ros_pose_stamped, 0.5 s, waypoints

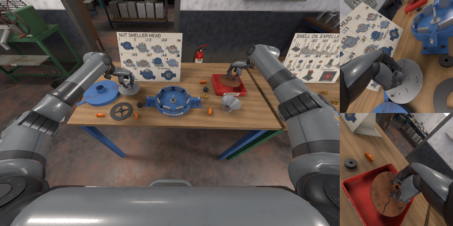R 754 -406 79, 0 1 -100, 93 38 0, 17, tips 17 28 123, 25 62 125, 6 61 125, -14 43 56. L 689 263 69, 1 0 -100, -67 74 0, 17, tips 16 -27 123, 25 -61 125, 6 -60 124, -14 -42 56. Base. Head 0 54. Camera 126 0 552, 58 0 -81, 0 -100 0
right_pose: {position: {x: 0.7537, y: -0.4055, z: 0.0794}, orientation: {x: -0.559, y: -0.829, z: -0.002, w: 0.002}}
right_gripper: {position: 0.0168}
right_thumb: {thumb_x: 0.0168, thumb_y: 0.0282, thumb_z: 0.1232}
right_index: {index_x: 0.0248, index_y: 0.0617, index_z: 0.1252}
right_middle: {middle_x: 0.0056, middle_y: 0.0614, middle_z: 0.1246}
right_ring: {ring_x: -0.0136, ring_y: 0.0431, ring_z: 0.0561}
left_pose: {position: {x: 0.6891, y: 0.2627, z: 0.0693}, orientation: {x: -0.360, y: 0.933, z: -0.001, w: 0.002}}
left_gripper: {position: 0.0170}
left_thumb: {thumb_x: 0.0163, thumb_y: -0.0273, thumb_z: 0.1232}
left_index: {index_x: 0.0248, index_y: -0.0613, index_z: 0.1251}
left_middle: {middle_x: 0.0056, middle_y: -0.0603, middle_z: 0.1242}
left_ring: {ring_x: -0.0135, ring_y: -0.0423, ring_z: 0.0564}
base: {forward: 0.0000, left: 0.0000, turn_left: 0.000}
head: {pan: 0.001, tilt: 0.948}

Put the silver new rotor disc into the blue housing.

right_pose: {position: {x: 0.7538, y: -0.4041, z: 0.0477}, orientation: {x: -0.559, y: -0.829, z: -0.003, w: 0.001}}
right_gripper: {position: 0.0024}
right_thumb: {thumb_x: 0.0203, thumb_y: 0.0542, thumb_z: 0.1141}
right_index: {index_x: 0.0239, index_y: 0.0461, index_z: 0.1191}
right_middle: {middle_x: 0.0056, middle_y: 0.0484, middle_z: 0.1186}
right_ring: {ring_x: -0.0134, ring_y: 0.0426, ring_z: 0.0565}
left_pose: {position: {x: 0.6741, y: 0.2193, z: 0.1017}, orientation: {x: -0.362, y: 0.932, z: -0.002, w: 0.003}}
left_gripper: {position: 0.0022}
left_thumb: {thumb_x: 0.0198, thumb_y: -0.0539, thumb_z: 0.1135}
left_index: {index_x: 0.0238, index_y: -0.0445, index_z: 0.1188}
left_middle: {middle_x: 0.0056, middle_y: -0.0483, middle_z: 0.1186}
left_ring: {ring_x: -0.0134, ring_y: -0.0423, ring_z: 0.0564}
head: {pan: 0.003, tilt: 0.947}
